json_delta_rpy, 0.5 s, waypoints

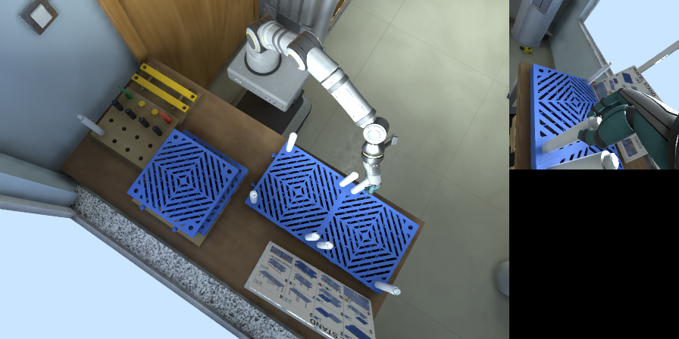R 302 581 183, 9 7 -99, 77 63 11, 21, tips 14 22 105, 17 55 105, 4 56 105. Base. Camera 675 377 1264, -18 -13 -98, -55 83 -1

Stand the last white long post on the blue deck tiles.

{"arm": {"position": {"x": 0.0, "y": 0.5, "z": 28.6}, "grip": 0.55, "thumb": {"thumb_x": -1.0, "thumb_y": -11.5, "thumb_z": -0.4}, "index": {"index_x": 0.0, "index_y": 12.3, "index_z": 0.0}, "middle": {"middle_x": 0.0, "middle_y": 11.8, "middle_z": 0.0}}}
